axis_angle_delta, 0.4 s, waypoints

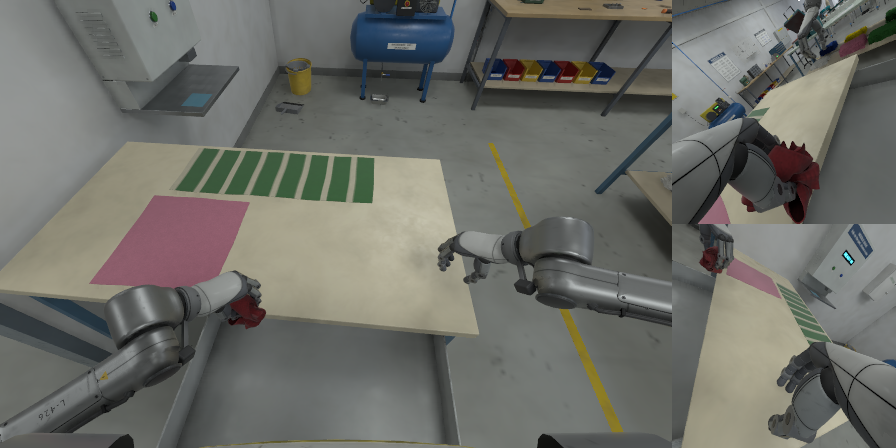R 464 -286 924, 0 1 -100, 70 71 1, 40, tips 14 22 135, 25 79 135, 7 78 135, -11 79 131. L 391 204 894, 13 -8 -99, -72 68 -15, 18, tips 16 -33 134, 25 -67 135, 7 -68 136, -11 -62 131. Base. Head 0 50. Camera 130 0 1506, 64 0 -77, 0 -100 0

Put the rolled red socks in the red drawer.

right position: 0.0 0.0 0.0; gripper: 4.0; thumb: 0.0 0.0 0.0; index: 0.0 0.0 0.0; middle: 0.0 0.0 0.0; ring: 0.0 0.0 0.0
left position: -4.6 3.6 -3.8; rotation: -0.44 -0.42 0.79 14.0; gripper: 1.8; thumb: 0.0 -0.1 0.0; index: 0.0 0.0 0.0; middle: 0.0 0.0 0.0; ring: 0.0 0.0 0.0
base: 0.0 0.0 0.0
